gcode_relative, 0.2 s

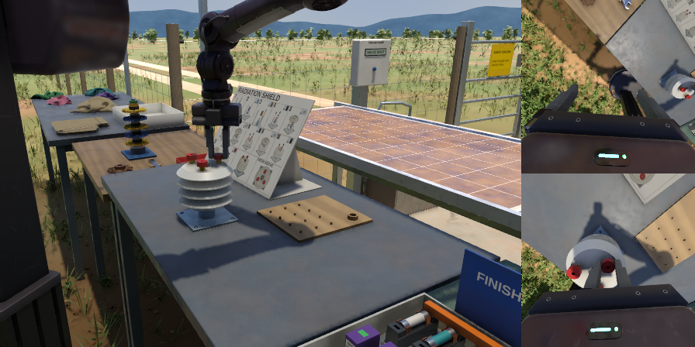R 382 -162 163, 0 0 -100, 22 -98 0, 25. L 461 318 443, 0 0 -100, 0 -100 0, 110. Base. Camera -511 -593 440, 89 32 -32, 34 -94 0

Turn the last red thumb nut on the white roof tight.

T1 G91 G1 X0.0 Y0.0 Z0.0 A0.0 B0.0 C-0.2 S39.5
